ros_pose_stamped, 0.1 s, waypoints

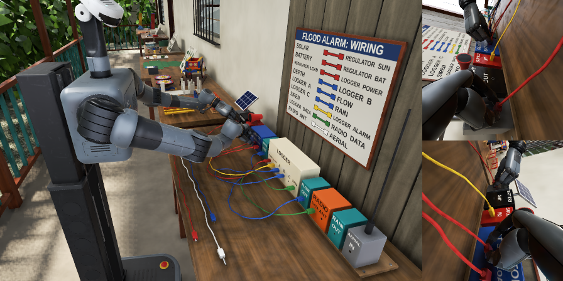R 627 279 880, 67 7 -74, 10 98 19, 1, tips 14 34 123, 24 57 125, 6 45 63, -14 43 57. L 593 557 880, 66 12 -74, -38 91 -18, 1, tips 14 -34 123, 24 -57 125, 6 -45 64, -14 -43 57. Base. Camera 288 -891 1499, 10 89 -45, 99 -12 -1
right_pose: {position: {x: 0.6268, y: 0.2793, z: 0.8802}, orientation: {x: 0.084, y: 0.929, z: 0.072, w: 0.353}}
right_gripper: {position: 0.0006}
right_thumb: {thumb_x: 0.0140, thumb_y: 0.0339, thumb_z: 0.1229}
right_index: {index_x: 0.0244, index_y: 0.0573, index_z: 0.1251}
right_middle: {middle_x: 0.0056, middle_y: 0.0446, middle_z: 0.0635}
right_ring: {ring_x: -0.0136, ring_y: 0.0431, ring_z: 0.0566}
left_pose: {position: {x: 0.5932, y: 0.5565, z: 0.8803}, orientation: {x: -0.214, y: 0.908, z: -0.017, w: 0.359}}
left_gripper: {position: 0.0009}
left_thumb: {thumb_x: 0.0144, thumb_y: -0.0336, thumb_z: 0.1229}
left_index: {index_x: 0.0244, index_y: -0.0573, index_z: 0.1247}
left_middle: {middle_x: 0.0056, middle_y: -0.0446, middle_z: 0.0637}
left_ring: {ring_x: -0.0136, ring_y: -0.0430, ring_z: 0.0566}
base: {forward: 0.0000, left: 0.0000, turn_left: 0.000}

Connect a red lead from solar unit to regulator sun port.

right_pose: {position: {x: 0.6295, y: 0.2779, z: 0.8794}, orientation: {x: 0.082, y: 0.929, z: 0.069, w: 0.355}}
right_gripper: {position: 0.0000}
right_thumb: {thumb_x: 0.0140, thumb_y: 0.0344, thumb_z: 0.1229}
right_index: {index_x: 0.0244, index_y: 0.0569, index_z: 0.1251}
right_middle: {middle_x: 0.0056, middle_y: 0.0446, middle_z: 0.0640}
right_ring: {ring_x: -0.0135, ring_y: 0.0431, ring_z: 0.0566}
left_pose: {position: {x: 0.5937, y: 0.5566, z: 0.8795}, orientation: {x: -0.209, y: 0.909, z: -0.020, w: 0.360}}
left_gripper: {position: 0.0000}
left_thumb: {thumb_x: 0.0144, thumb_y: -0.0341, thumb_z: 0.1229}
left_index: {index_x: 0.0244, index_y: -0.0574, index_z: 0.1247}
left_middle: {middle_x: 0.0056, middle_y: -0.0446, middle_z: 0.0643}
left_ring: {ring_x: -0.0134, ring_y: -0.0429, ring_z: 0.0571}
base: {forward: 0.0004, left: 0.0000, turn_left: -0.002}
